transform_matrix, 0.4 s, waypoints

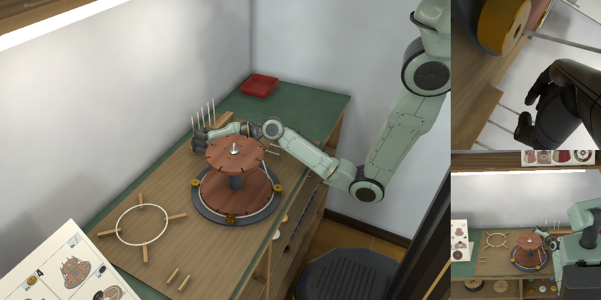R 686 118 89, 97 -17 -18, 17 98 -1, 5, tips 22 39 128, 24 74 131, 8 52 89, -14 48 80. Base. Camera 105 840 779, 42 -65 -63, -86 -51 -5
matrix: -0.179 0.174 0.968 0.686 0.025 0.985 -0.173 0.118 -0.984 -0.006 -0.181 0.089; gripper: 0.005; thumb: 0.022 0.039 0.128; index: 0.024 0.074 0.131; middle: 0.008 0.052 0.089; ring: -0.014 0.048 0.080
base: 0.000 0.000 0.000

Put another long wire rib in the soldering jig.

matrix: -0.175 0.170 0.970 0.711 0.026 0.985 -0.168 0.115 -0.984 -0.004 -0.177 0.089; index: 0.025 0.073 0.130
